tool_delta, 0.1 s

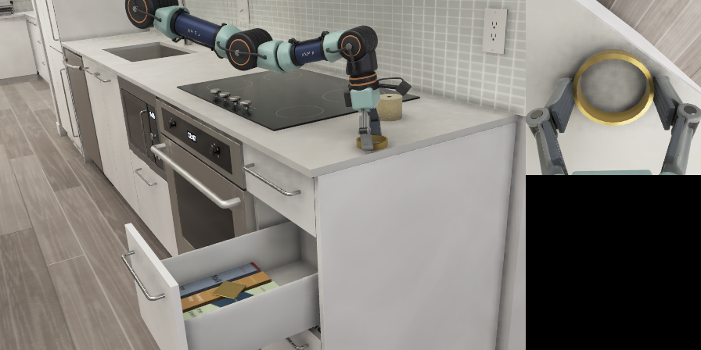R 231 420 1274, 13 99 -5, -42 0 -91, 74. Base. Camera 1347, -3 36 93, 100 7 0

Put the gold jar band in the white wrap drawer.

R500500501500500500480
